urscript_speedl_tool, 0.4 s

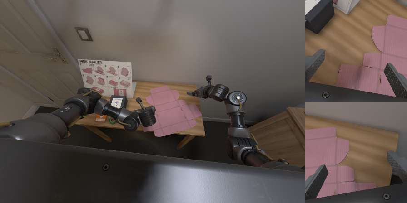R 311 609 493, -24 71 66, 92 -4 39, 110. L -63 631 346, -18 76 62, 96 0 28, 110. Base. Head 6 57. Camera 1557, 0 84 54, 100 0 0

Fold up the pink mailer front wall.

speedl(in_tool([-0.118, 0.018, 0.015, -0.08, -0.16, 0.19]), a=5) # right
rq_move(0) # right
speedl(in_tool([0.000, 0.000, 0.000, 0.00, 0.00, 0.00]), a=5) # left
rq_move(0) # left
set_base([0.000, 0.000, 0.000])
set_head([0.00, 0.00])
